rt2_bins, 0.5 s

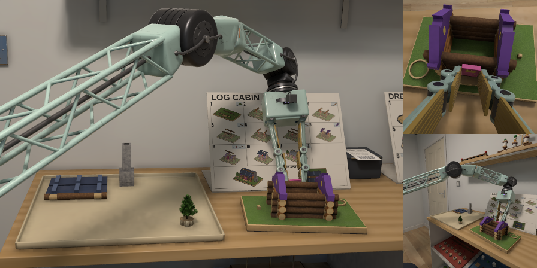R 594 -764 898, -56 0 -83, 15 98 -10, 31. Base. Camera -664 -278 1355, 95 -17 -25, -17 -98 3

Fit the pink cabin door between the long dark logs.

0 126 125 123 143 116 127 221 128 128 128
